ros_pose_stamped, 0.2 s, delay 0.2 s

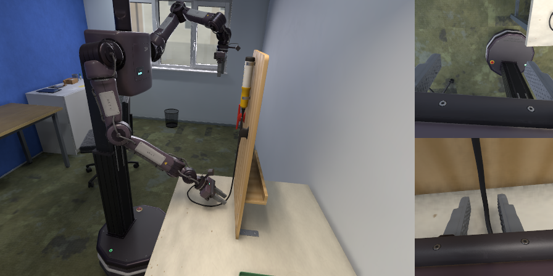R 599 -160 48, 82 9 -56, 11 -99 0, 35. L 464 328 561, 0 0 -100, 0 -100 0, 110. Base. Camera 652 -982 760, -16 89 -43, 98 21 6
right_pose: {position: {x: 0.5987, y: -0.1600, z: 0.0479}, orientation: {x: -0.882, y: -0.052, z: -0.469, w: 0.025}}
right_gripper: {position: 0.0350}
left_pose: {position: {x: 0.4644, y: 0.3276, z: 0.5613}, orientation: {x: 1.000, y: 0.000, z: -0.001, w: 0.001}}
left_gripper: {position: 0.1100}
base: {forward: 0.0000, left: 0.0000, turn_left: 0.000}

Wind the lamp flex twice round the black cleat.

right_pose: {position: {x: 0.6122, y: -0.1596, z: 0.0384}, orientation: {x: -0.882, y: -0.051, z: -0.467, w: 0.025}}
left_pose: {position: {x: 0.4638, y: 0.3272, z: 0.5615}, orientation: {x: 1.000, y: 0.000, z: 0.000, w: 0.001}}
base: {forward: 0.0000, left: 0.0003, turn_left: 0.000}
